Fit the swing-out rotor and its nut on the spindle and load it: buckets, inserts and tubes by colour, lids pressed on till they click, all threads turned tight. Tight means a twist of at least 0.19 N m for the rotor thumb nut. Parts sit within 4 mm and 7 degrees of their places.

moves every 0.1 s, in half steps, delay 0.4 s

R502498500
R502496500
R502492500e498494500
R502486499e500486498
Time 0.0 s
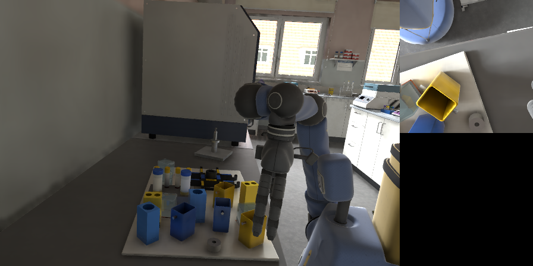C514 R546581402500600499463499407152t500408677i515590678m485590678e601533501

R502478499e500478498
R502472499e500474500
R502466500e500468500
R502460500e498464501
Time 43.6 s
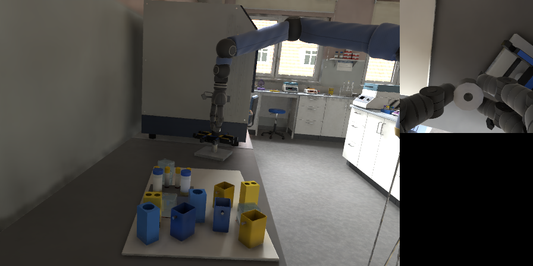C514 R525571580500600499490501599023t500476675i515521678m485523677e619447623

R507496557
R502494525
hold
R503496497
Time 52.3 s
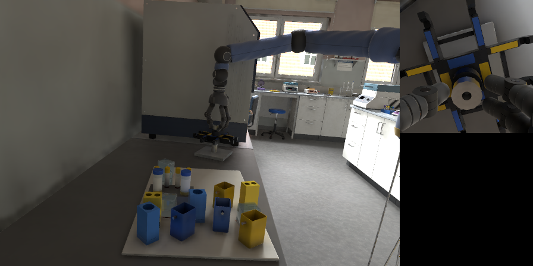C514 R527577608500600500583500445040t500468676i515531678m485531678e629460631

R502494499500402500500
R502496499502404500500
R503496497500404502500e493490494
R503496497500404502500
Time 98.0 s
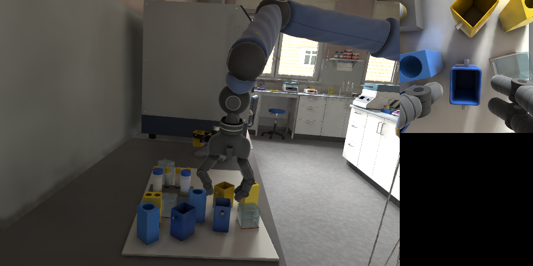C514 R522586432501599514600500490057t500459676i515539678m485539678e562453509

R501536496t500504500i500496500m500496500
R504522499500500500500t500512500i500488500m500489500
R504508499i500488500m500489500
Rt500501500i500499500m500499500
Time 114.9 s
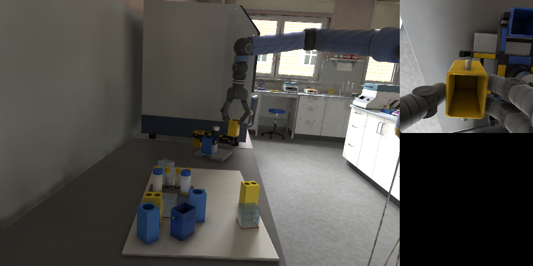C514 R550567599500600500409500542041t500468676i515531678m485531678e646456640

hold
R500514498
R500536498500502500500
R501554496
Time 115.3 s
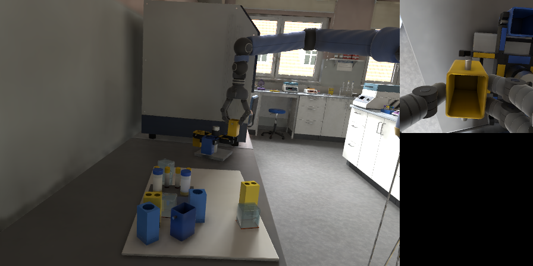C514 R549567599500600500409500542041t500468676i515531678m485531678e646456640

R501560496
R503562497e485514494
R502558499
R502544499
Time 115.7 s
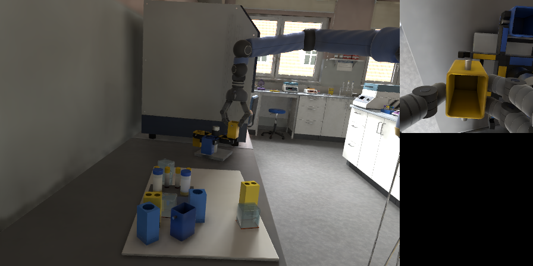C514 R549572599501600500409501542041t500468676i515531678m485531678e644458639

R502528499
R503512497
R503500497500500502500
hold
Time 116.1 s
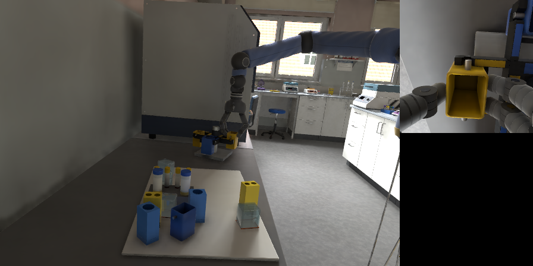C514 R549586599501600500409501542041t500468676i515531678m485531678e641461638

hold
hold
Rt500507498i500495499m500495499
Rt500501500i500500501m500500501
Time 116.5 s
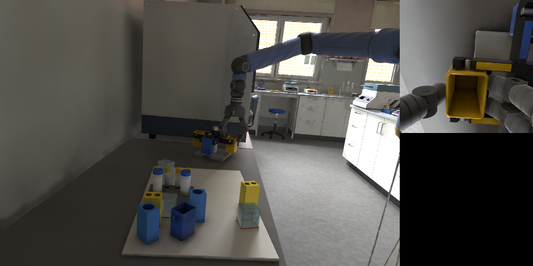C514 R549589599500600500409500543041t500468676i515531678m485531678e641462638

R502498499t500499500i500502500m500502500
Rt500498500i500503500m500503500
Rt500498500i500504500m500504500
hold
R501494496
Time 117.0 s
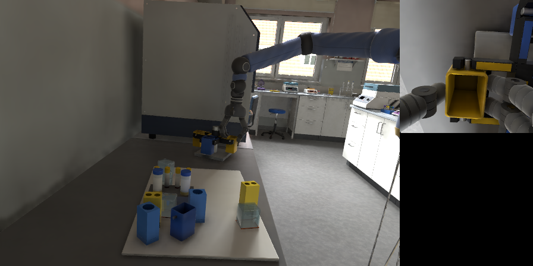C514 R549589599499600500409499542042t500466676i515531678m485531678e642462638

R503480497m500504501
R501464494i500501500
R498456481500492500500i500501500
R494458464500484500500
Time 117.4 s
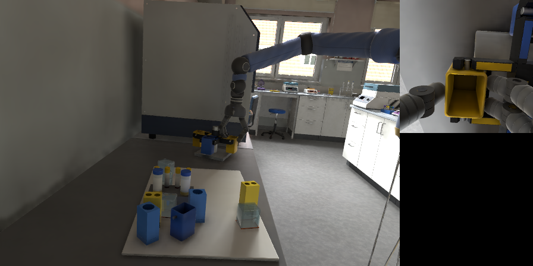C514 R549589599500600500409500542047t500464676i515534678m485532677e641462638

R484464439500474498500t500499500i500501500e458480478
R476470418500464498500t500496500i500504500m500504500e442472468
R469476398502454500500e430474458
R470480386500448500500e425480453
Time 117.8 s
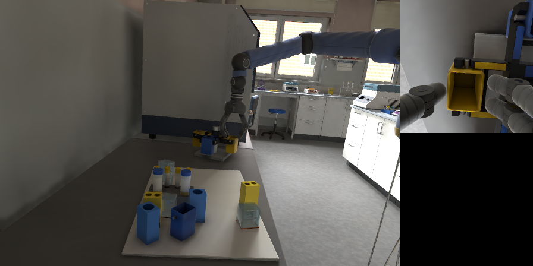C514 R548582596500600500408500539049t500463676i515535678m485535678e641460638

R467482379500446500500e418480445
R467486379500444500500t500499500e416482439
R467490379500444500500e419482435
R467490379500446500500e418484429
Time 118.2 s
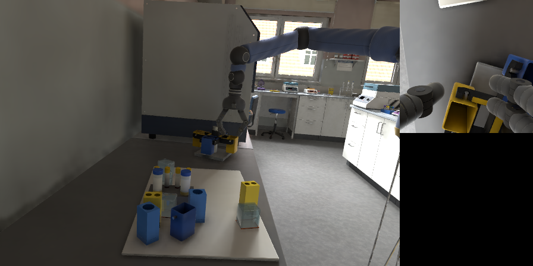C514 R543577581500600500401500516055t500461676i515538678m485538678e631455632

R465490379500446500500e419488425
R465492379500444500500e422490422
R465494379500444502500e425488416
R467496379500446502500e430486413
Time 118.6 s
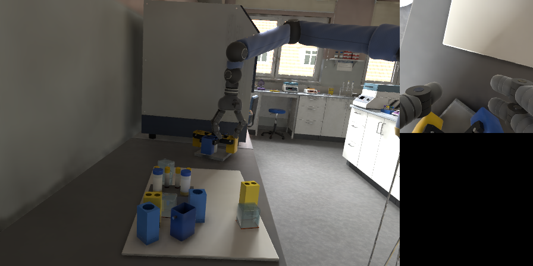C514 R535575552500600501405500469057t500459676i515539678m485539678e609449615

R467496379498446500500e433490410
R465496379498444500500e436492406
R467496381500446502500e439498403
R467496379500446502500e442496398
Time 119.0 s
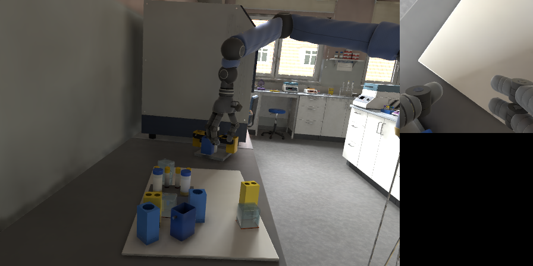C514 R527574529500600501422501437057t500459676i515539678m485539678e596446601

R465498379500444502500e446494390
R465498379500444502500
R467500379500446502500
R467500381500446502500e460502383
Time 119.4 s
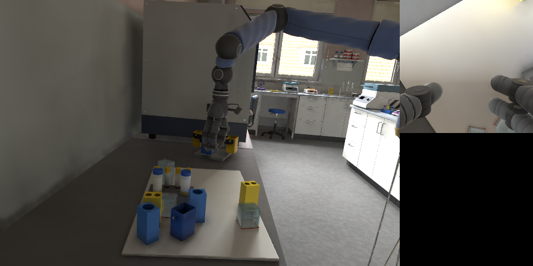C514 R519574500500600501458501409057t500459676i515539678m485539678e579442574

R465502379500446500500e466498377
R465502379500444502500e469504371
R467506379500444502500e477508375
R467508381500446502500e481514372
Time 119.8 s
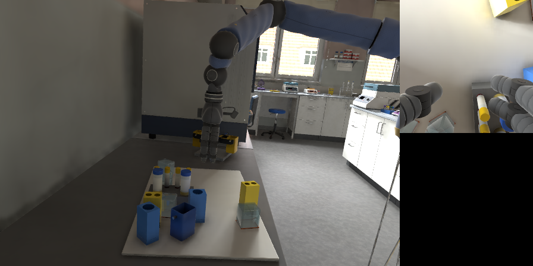C514 R511574478500600501494501400057t500459676i515539678m485539678e571442556

R466512383500446502500e487518367
R469516388500448502500e493524375
R474520403500456502500e498526388
R479522425500466502500e498542415
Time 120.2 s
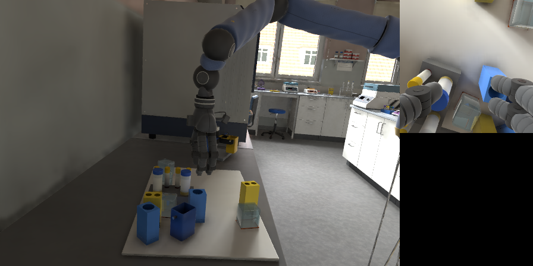C514 R503576452500600501535500406057t500459676i515539678m485539678e565441529

R485522449500478502500e496552448
R494526472500488502500e495548468
R497514489500494502500
R501504496
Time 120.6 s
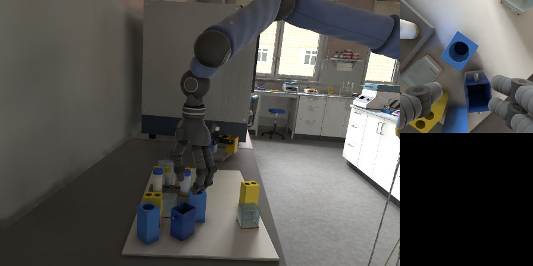C514 R496580428501600501567500425057t500459676i515539678m485539678e563444502

hold
hold
hold
hold
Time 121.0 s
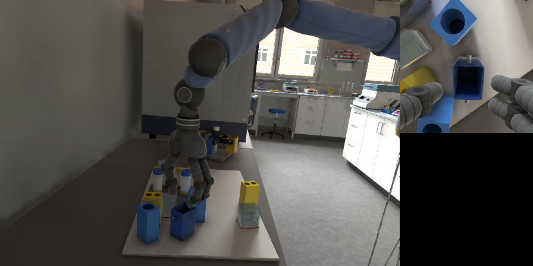C514 R494585421500600500575500434057t500459676i515539678m485539678e563451494

hold
R504500499
hold
hold
hold
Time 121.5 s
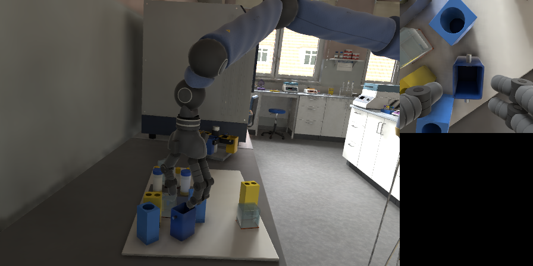C514 R494585421500600500575500434057t500459676i515539678m485539678e563451494

R504518499500498500500
R507540498500496500500
R505548497
R503540497t500504500i500496500m500496500
R502526499t500512500i500488500m500488500
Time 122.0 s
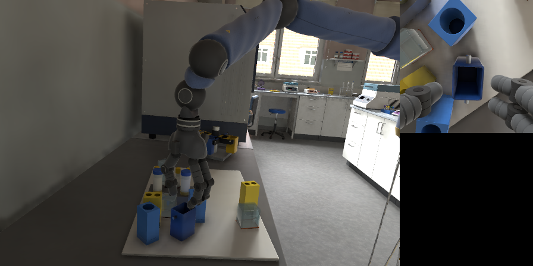C514 R494585421500600500575500434057t500459676i515539678m485539678e563452495

hold
R504500499t500501500i500499500m500499500
Rt500503499i500498499m500498499
R502500499t500510497i500494498m500494498
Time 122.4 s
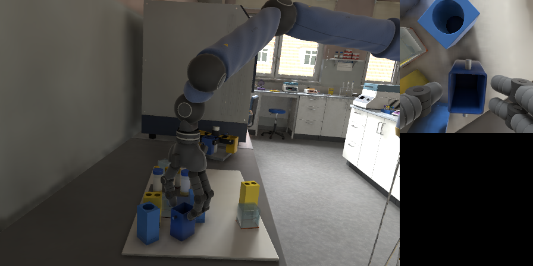C514 R494594421500600500576500435056t500460676i515538678m485539678e562458493

Rt500514496i500491498m500490498
Ri500491498m500491498
Rt500514496i500489497m500488497
hold
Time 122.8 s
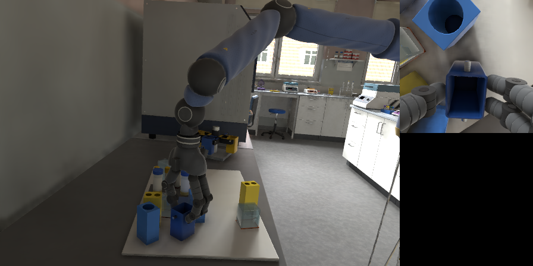C514 R495596421500600500576500435044t500466677i515532678m485532678e562459494

hold
R502474499
R502448499
R502424499
R504414501e507450506
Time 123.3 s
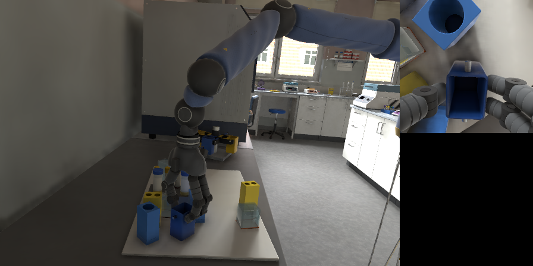C514 R494596421500600500576500435041t500468676i515531677m485531678e562459493

R504416507e507452506
R505426514500502498500e507458512
R507438522500504498500
R509446531500506500500
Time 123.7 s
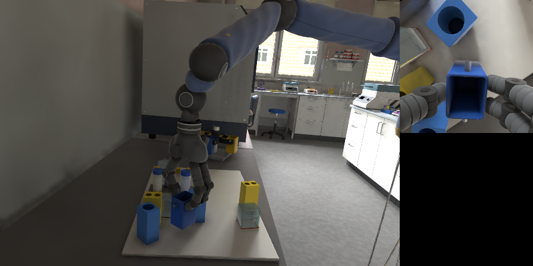C514 R495585421500600500576500435041t500468676i515531677m485531678e563453495

R513450542500508500500
R514452553500510498500
R516452563500512498500
R517456574500514500500e508472568
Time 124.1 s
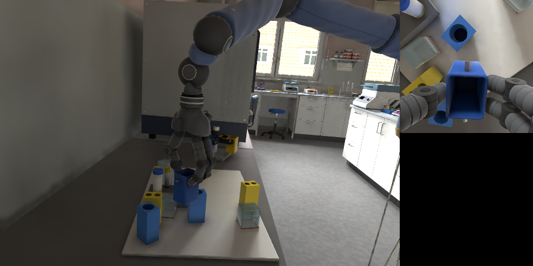C514 R495570425500600500575500434041t500468676i515531677m485531678e564442500

R519460583500516500500e512470577
R522464588500516498500
R523470592500518498500
R522474596500518498500
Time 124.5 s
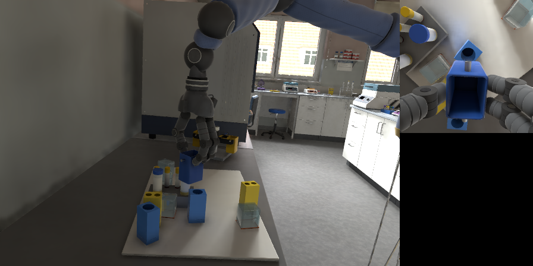C514 R498561437500600500569500428041t500468676i515531677m485531678e565434514

R522476604500518498500
R525476611502520499500e529488593
R527480618502522500500e534488597
R529484618500522500500e536496597
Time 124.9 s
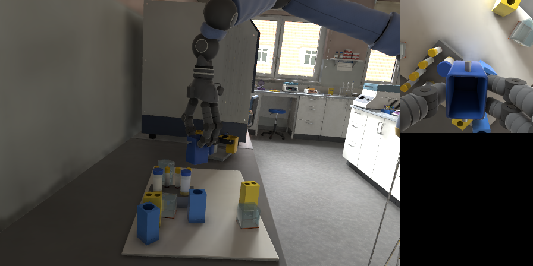C514 R502554457499600499560500420041t500468676i515531677m485531678e569428533

R529486620500522498500e540500598
R527488620500522498500e541504594
R525490617500522498500e544506591
R527492620502522500500e549506588
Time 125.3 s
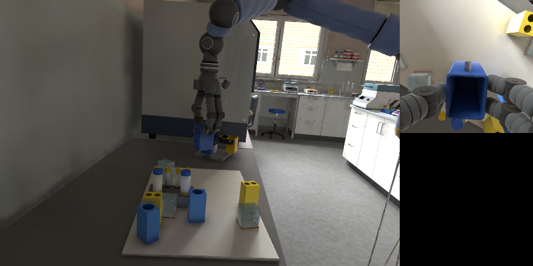C514 R508550485499600500545500411041t500468676i515531677m485531678e578425561

R529494620502522500500e550510584
R529494620500522498500e552514582
R527494620500522498500e554514577
R525496619502522500500e555516573
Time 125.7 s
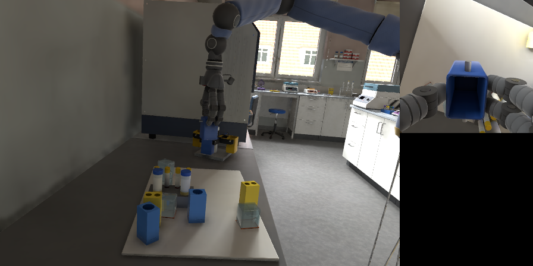C514 R513548508500600499532499405041t500468676i515531677m485531678e586424578

R527496620502522500500e557516571
R527494618500522500500e558518567
R527494618500522498500e559520563
R529496620502522499500e558522559
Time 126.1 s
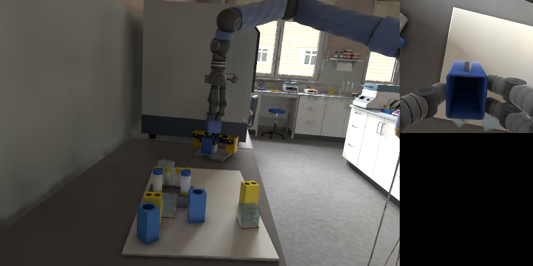C514 R519548538500600500513500401041t500468676i515531677m485531678e602427601

R527496620502522500500e559520555
R527496620502522500500e558520551
R526496622502522500500e555522546
R525496619502522500500e550524541
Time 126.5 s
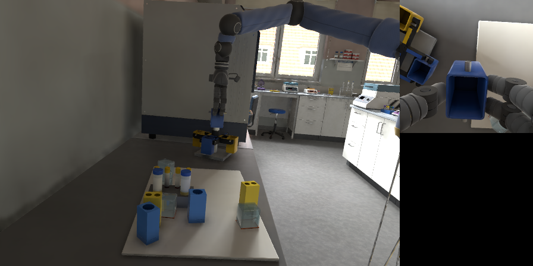C514 R524548561500600499499499400041t500468676i515531677m485531678e613429612

R527502618502522500500e548526538
R526506615502522500500e543526533
R523512608502520500500e537526527
R522518598502518500500
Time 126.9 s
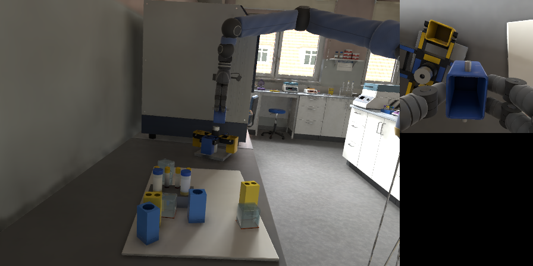C514 R530548591500600499480499402041t500468676i515531677m485531678e630435627

R519526583502516500500
R518532570502514499500
R514538555502510499500
R510542537502508500500
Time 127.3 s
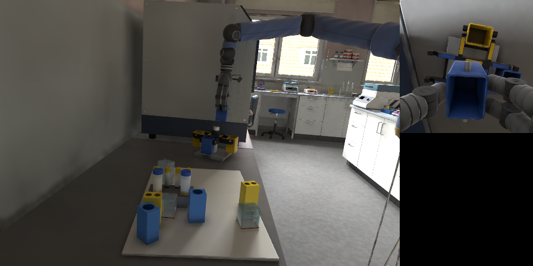C514 R534551613499600499467499406041t500468676i515531677m485531678e638439633

R507542520e497534505
R505536512e497536505
R503520503e494520501
R502504499500502502500
